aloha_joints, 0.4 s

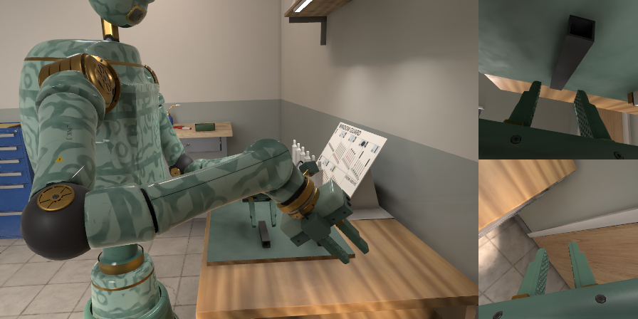R joints 19 59 -20 110 -160 71 121, 524 -388 168, 68 1 -73, 70 -32 65, 28. L joints 21 4 -26 92 81 -100 150, 416 -23 61, 0 -71 -71, 100 -1 1, 45. Torso joints 411. Base. Camera 319 -891 455, 4 97 -23, 100 -5 -3
[0.360, 0.062, -0.451, 1.604, 1.414, -1.750, 2.618, 0.41, 0.340, 1.021, -0.354, 1.927, -2.797, 1.242, 2.112, 0.25, 0.411, 0.000, 0.000, 0.000]

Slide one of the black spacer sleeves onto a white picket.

[0.341, 0.041, -0.447, 1.515, 1.360, -1.665, 2.503, 0.41, 0.340, 1.021, -0.354, 1.927, -2.797, 1.242, 2.112, 0.25, 0.411, 0.000, 0.000, 0.000]
